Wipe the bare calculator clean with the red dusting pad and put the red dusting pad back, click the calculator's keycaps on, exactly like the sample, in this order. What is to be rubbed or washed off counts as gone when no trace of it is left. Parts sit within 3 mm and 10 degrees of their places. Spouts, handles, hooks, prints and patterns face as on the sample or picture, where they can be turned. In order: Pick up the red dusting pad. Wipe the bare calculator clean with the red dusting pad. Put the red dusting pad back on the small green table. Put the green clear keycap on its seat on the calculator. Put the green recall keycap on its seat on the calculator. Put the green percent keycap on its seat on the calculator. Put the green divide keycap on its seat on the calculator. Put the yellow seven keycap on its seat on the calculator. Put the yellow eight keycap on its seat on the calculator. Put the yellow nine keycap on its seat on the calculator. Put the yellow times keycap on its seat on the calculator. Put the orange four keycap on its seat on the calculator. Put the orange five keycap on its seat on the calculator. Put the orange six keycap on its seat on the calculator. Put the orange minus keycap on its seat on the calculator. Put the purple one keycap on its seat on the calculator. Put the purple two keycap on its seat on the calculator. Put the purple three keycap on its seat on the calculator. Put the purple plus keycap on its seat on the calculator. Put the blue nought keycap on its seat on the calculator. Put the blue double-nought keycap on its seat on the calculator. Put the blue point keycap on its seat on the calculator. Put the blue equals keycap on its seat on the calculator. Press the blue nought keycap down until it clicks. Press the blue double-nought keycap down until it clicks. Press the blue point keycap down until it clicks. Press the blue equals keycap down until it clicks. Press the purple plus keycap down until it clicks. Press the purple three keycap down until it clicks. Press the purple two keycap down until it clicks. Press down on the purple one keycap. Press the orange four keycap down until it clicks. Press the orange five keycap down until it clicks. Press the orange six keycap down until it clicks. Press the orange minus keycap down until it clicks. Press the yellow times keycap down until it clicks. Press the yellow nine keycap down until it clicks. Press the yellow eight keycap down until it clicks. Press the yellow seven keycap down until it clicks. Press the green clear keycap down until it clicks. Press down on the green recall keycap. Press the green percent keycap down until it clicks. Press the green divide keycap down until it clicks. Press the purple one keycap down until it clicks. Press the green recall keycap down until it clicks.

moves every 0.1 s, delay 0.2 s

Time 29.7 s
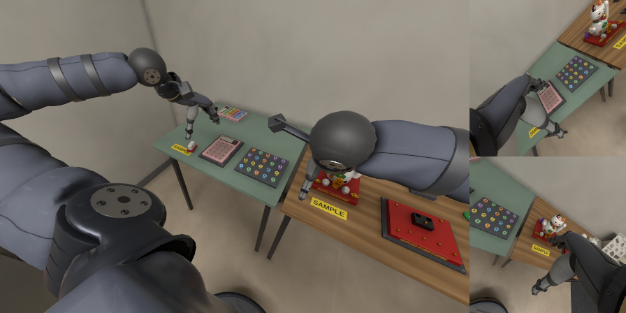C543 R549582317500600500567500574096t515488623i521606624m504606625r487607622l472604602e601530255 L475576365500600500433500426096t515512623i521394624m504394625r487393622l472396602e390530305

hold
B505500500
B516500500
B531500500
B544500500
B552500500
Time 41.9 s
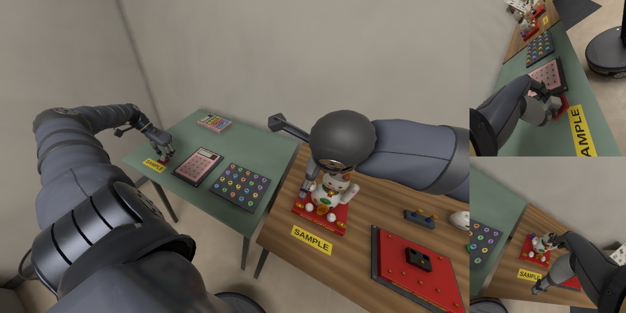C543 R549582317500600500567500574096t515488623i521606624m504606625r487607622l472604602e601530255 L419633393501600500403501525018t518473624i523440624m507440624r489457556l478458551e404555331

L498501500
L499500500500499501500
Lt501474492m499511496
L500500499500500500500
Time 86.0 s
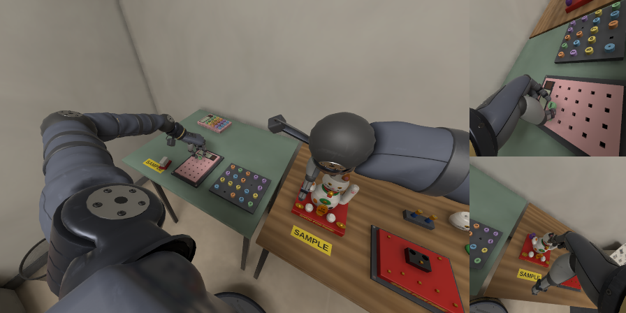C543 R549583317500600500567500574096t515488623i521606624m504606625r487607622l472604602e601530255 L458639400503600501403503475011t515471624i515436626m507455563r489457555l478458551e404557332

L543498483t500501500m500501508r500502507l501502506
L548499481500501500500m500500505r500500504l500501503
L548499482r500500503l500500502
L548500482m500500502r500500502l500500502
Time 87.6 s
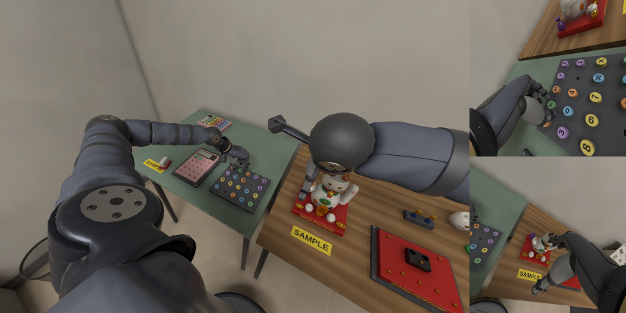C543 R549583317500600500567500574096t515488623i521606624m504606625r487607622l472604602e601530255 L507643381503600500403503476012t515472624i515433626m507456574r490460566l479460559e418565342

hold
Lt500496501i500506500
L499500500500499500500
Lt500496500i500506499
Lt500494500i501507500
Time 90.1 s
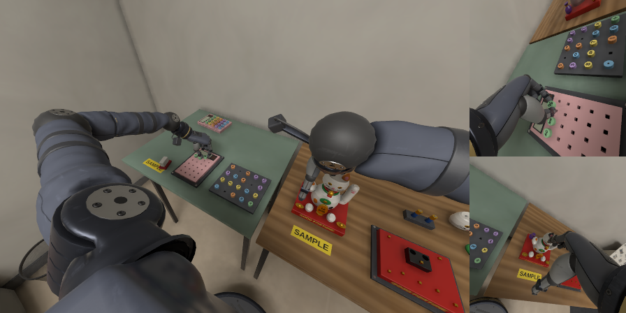C543 R549583317500600500567500574096t515488623i521606624m504606625r487607622l472604602e601530255 L464637397503600501403503475005t515468624i517440626m507455563r490457556l478458551e404556331

L499505500
hold
hold
hold
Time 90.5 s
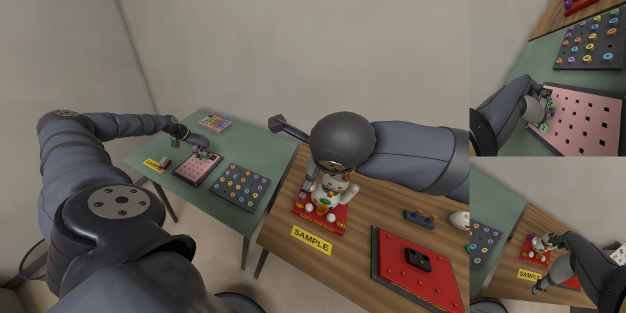C543 R549583317500600500567500574096t515488623i521606624m504606625r487607622l472604602e601530255 L463639397503600501403503475005t515468624i517440626m507455563r490457556l478458551e404556332

L502500501500496500500t503486496
L502501501500492500500
L501503500
L500505500
hold
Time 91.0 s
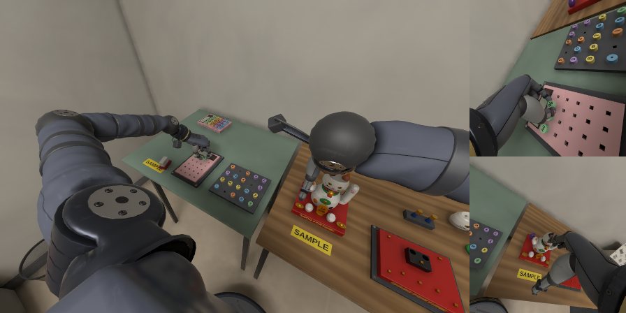C543 R549583317500600500567500574096t515488623i521606624m504606625r487607622l472604602e601530255 L463640397503600501405503469005t516468624i517440626m507455563r490457556l478458551e404556331

hold
L501503499500500500500
hold
L500503499
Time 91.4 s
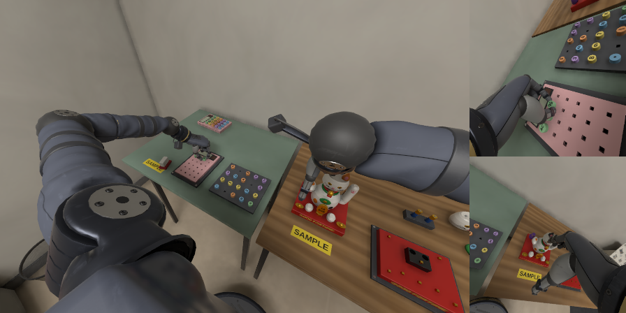C543 R549583317500600500567500574096t515488623i521606624m504606625r487607622l472604602e601530255 L463640398503600501405503468005t516468624i517440626m507455563r490457556l478458551e404556332

hold
hold
hold
Lt501493498i500507498
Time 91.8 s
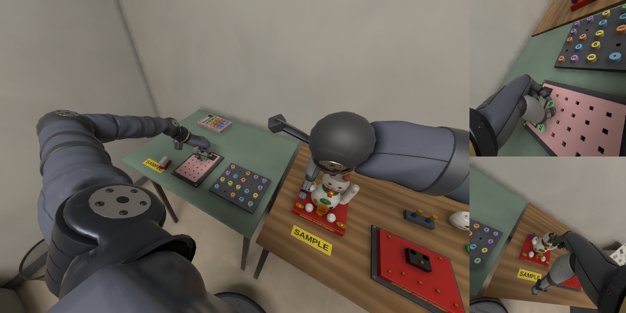C543 R549583317500600500567500574096t515488623i521606624m504606625r487607622l472604602e601530255 L463641397503600501405503468005t516468624i517440626m507455563r490457556l478458551e404556332

Lt501500500i500501500
L501500500t500502500i500499500
Lt500503500i500497500
Lt500503500i500496500
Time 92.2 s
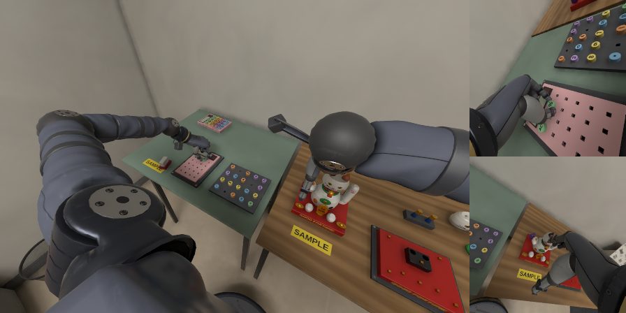C543 R549583317500600500567500574096t515488623i521606624m504606625r487607622l472604602e601530255 L463641397503600501405503468007t516469625i516439626m507455563r490457556l478458551e404557332

Lt500504500i500495500m500500502r500501502l500501501
L500500499t499502500i499496500m500501507r500504503l501502505
Lm500501508r500501505l500501504
Lt499499500m499501508r500501504l501502504
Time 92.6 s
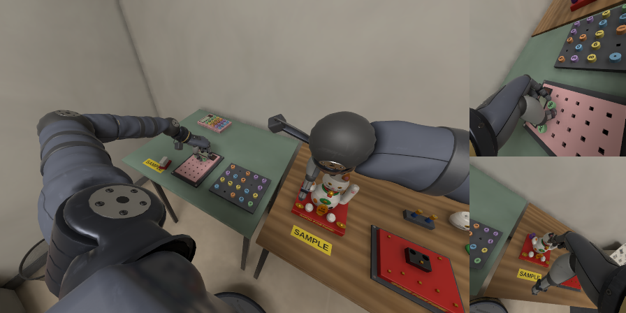C543 R549583317500600500567500574096t515488623i521606624m504606625r487607622l472604602e601530255 L463641397503600501405503468013t516473625i516435626m507455564r490457557l478459551e404557332

L500500500m499501504r499499505l500501505
Lm500500503r500501505
L500500500m500500502r500501504
L500497500r500500502
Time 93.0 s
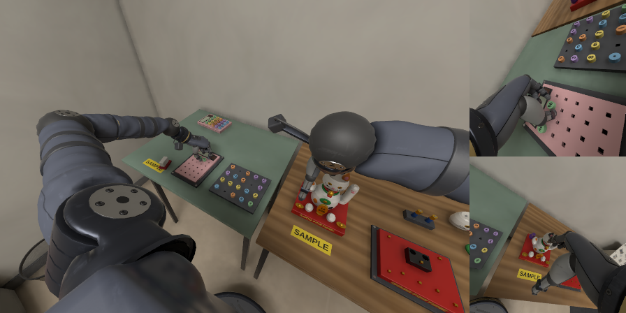C543 R549583317500600500567500574096t515488623i521606624m504606625r487607622l472604602e601530255 L463641397503600501405503468013t515473625i515433626m506457572r490459562l478461557e404557332

L500493500r500500501
L503490496500494501500
L509490489500484501500
L514491483500480500500
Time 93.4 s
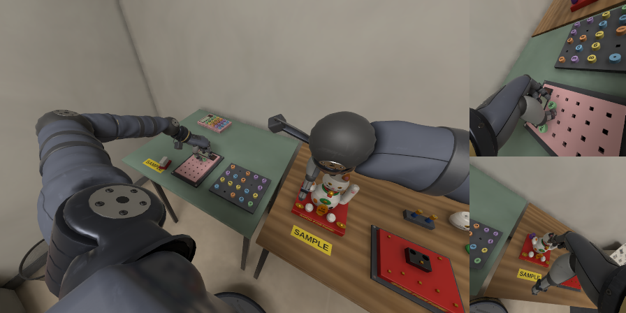C543 R549583317500600500567500574096t515488623i521606624m504606625r487607622l472604602e601530255 L463640397503600501406503467013t515473625i515433626m506457574r490460565l478461559e403555331

L517495480500483499500
L518499479500486500500
L519500479500487500500
L520500479500488500500
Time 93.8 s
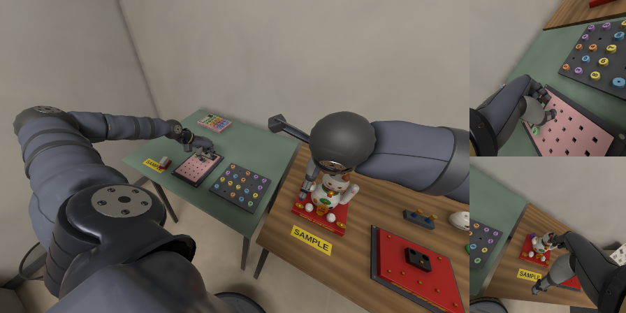C543 R549583317500600500567500574096t515488623i521606624m504606625r487607622l472604602e601530255 L470637390502600502417502444013t515473625i515433626m506457574r490460566l478461559e400551327

L520499477500487500500
L521500475500486500500
L522500476500485500500
L523499475500485500500
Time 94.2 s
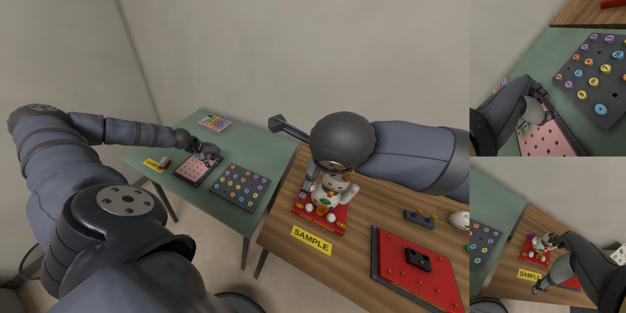C543 R549583317500600500567500574096t515488623i521606624m504606625r487607622l472604602e601530255 L479637379501600502429502430012t515473625i515433626m506457574r490460566l478461559e400551327

L530500466500481500500
L538501457500475500500
L543500454500472500500e543538534
L543499453500472500500
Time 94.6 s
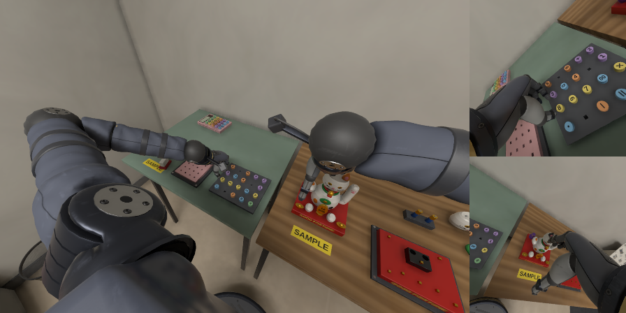C543 R549583317500600500567500574096t515488623i521606624m504606625r487607622l472604602e601530255 L491637366501600502451502413012t515473625i515433626m506457574r490460566l478461559e407559334

L541499455501473500500
L537502458500473501500
L528504468499473501500e570542511
L518508478499474501500e556528504
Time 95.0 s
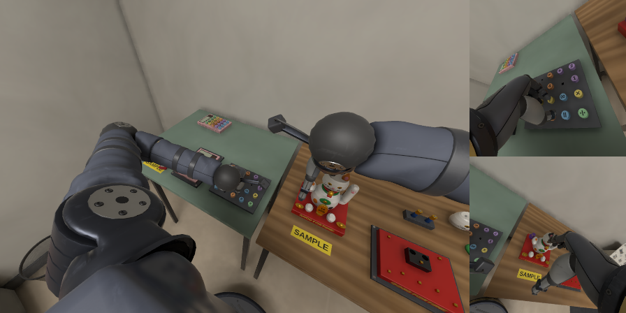C543 R549583317500600500567500574096t515488623i521606624m504606625r487607622l472604602e601530255 L509637346501600503490503401012t515473625i515433626m506457574r490460566l478461559e435580347

L509511488500482501500e535515501
L504512495500491501500
L500511499
L500509500
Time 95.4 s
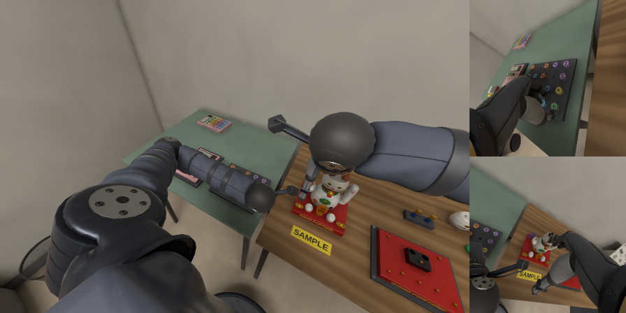C543 R549583317500600500567500574096t515488623i521606624m504606625r487607622l472604602e600530255 L516640338500600503522503403012t515473625i515433626m506457574r490460566l478461559e451588348

L500506500
hold
hold
hold
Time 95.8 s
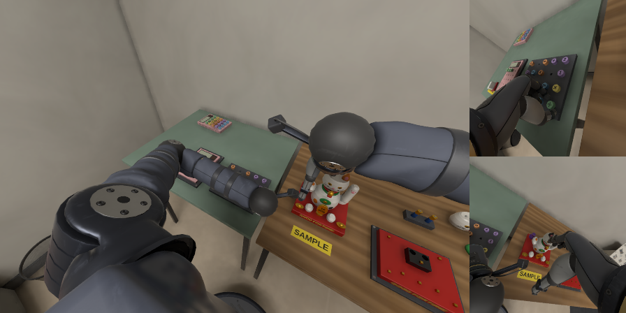C543 R549583317500600500567500574096t515488623i521606624m504606625r487607622l472604602e601530255 L516643338499600503523503403012t515472625i515433626m506457574r490460566l478461559e451590347

L499500500500499500500t500497500i500505500
Lt500495500i500507500
L499500500t500495500i500507500
Lt500495500i501508500
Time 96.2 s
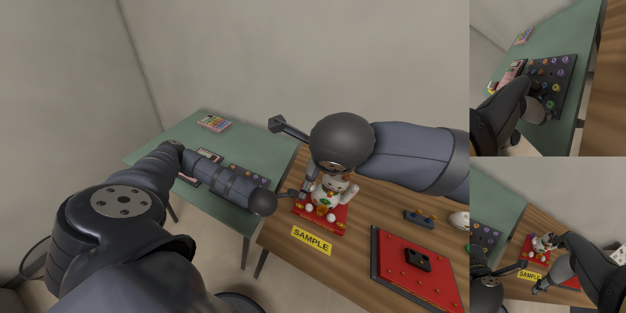C543 R549583317500600500567500574096t515488623i521606624m504606625r487607622l472604602e601530255 L516643338499600503524503403008t515470625i515437626m506457574r490460566l478461559e451590347

Lt500497499i501505498l501500500
L500500500t500492497i501510496m500500499r500500499l501499499
L500496500t501487495i502514494m500500497r500500497l501499497
L500491500t501484495i502515495e502492504
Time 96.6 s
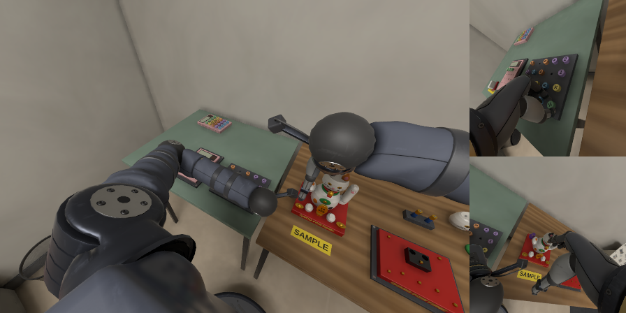C543 R549583317500600500567500574096t515488623i521606624m504606625r487607622l472604602e601530255 L516643338499600503524503403006t515469625i516440626m506457574r490460566l479461559e451590347

L500487500m500500497r500500497e504486507
L499486501500501500500m500500497r500500497l500500498e502482508
L495486506500507500500m500500497l500500498e489479506
L490488512500515500500t502486496m500500497r500500497l500500498
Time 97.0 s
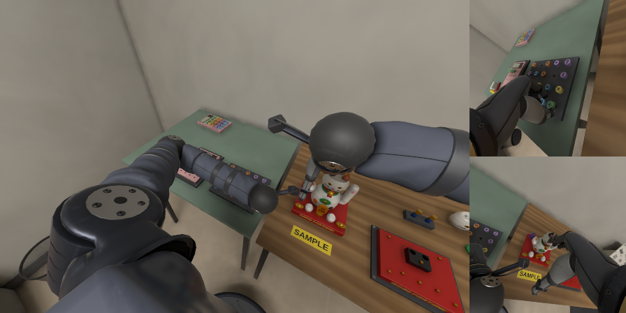C543 R549583317500600500567500574096t515488623i521606624m504606625r487607622l472604602e601530255 L515638338499600503524503403005t515468624i516441626m506456570r490460562l479460556e452584350

L484493518500518500500m500500497r500500497l500499498
L479497524500518500500
L478500526500518500500m500500497r500499498l500499498
L478500526500519499500
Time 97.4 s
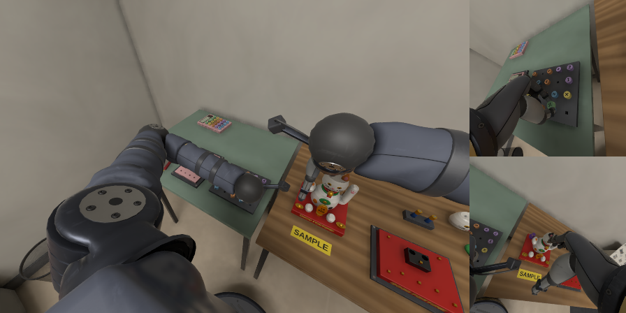C543 R549583317500600500567500574096t515488623i521606624m504606625r487607622l472604602e601530255 L509635346500600503499503400005t515468624i516441626m506456567r490460559l478459553e435574349

L478499525500519499500
L478500525500518500500m500499498r499499499l500499498
L479500525500518500500
L479500526500518500500
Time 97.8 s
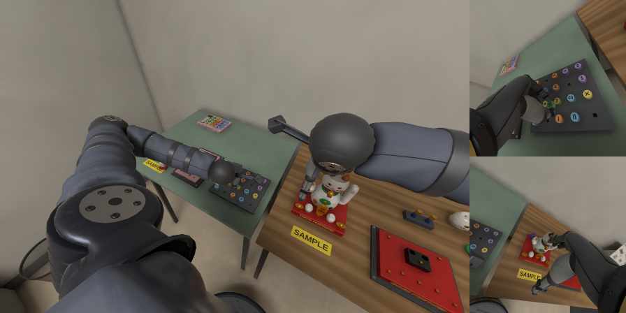C543 R549583317500600500567500574096t515488623i521606624m504606625r487607622l472604602e601530255 L499636357500600503471503404005t515468624i516441626m507456564r490459557l478459552e415564340

L479500526500518499500m500500499r500499499
L479500525499518499500
L478500525500519500500
L479500525500519500500
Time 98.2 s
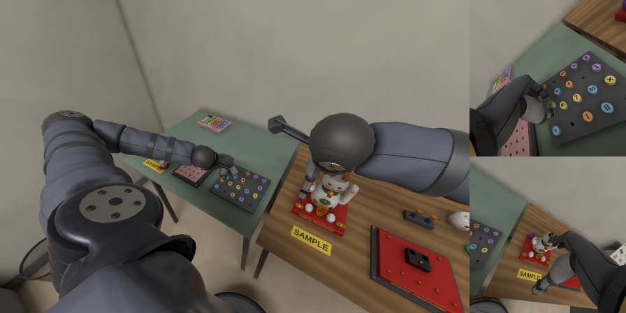C543 R549583317500600500567500574096t515488623i521606624m504606625r487607622l472604602e601530255 L490636368501600502446502416005t515468624i516441626m507455563r490458556l478458550e403556331

L480499524500518500500
L481499523500517499500
L482500522500516500500
L483499521501515500500
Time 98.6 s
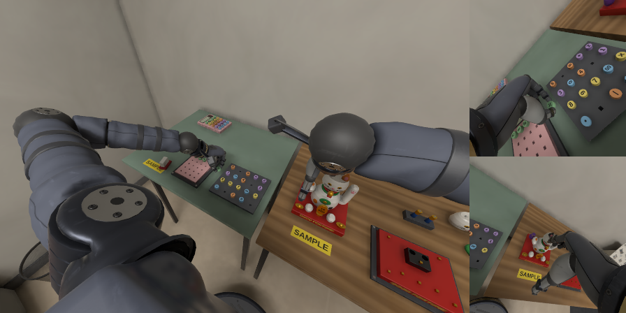C543 R549583317500600500567500574096t515488623i521606624m504606625r487607622l472604602e601530255 L480636379502600501425502434005t515468624i516441626m507455563r490458556l478458550e399552327

L483500520500515500500
L483500521500516500500
L485501519500518500500
L488504514500519500500
